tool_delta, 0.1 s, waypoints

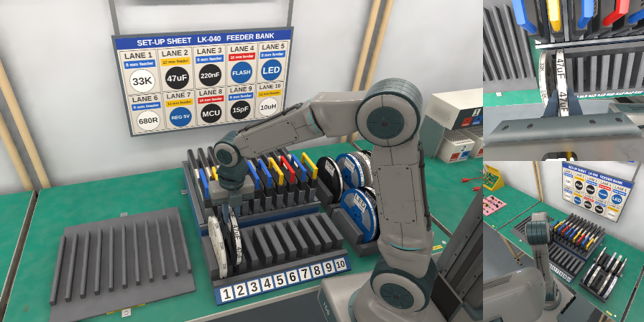R -11 652 650, 0 100 0, 96 0 29, 17. Base. Camera 827, 2 58 81, 100 -3 0

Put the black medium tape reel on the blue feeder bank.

R500500539500500500483
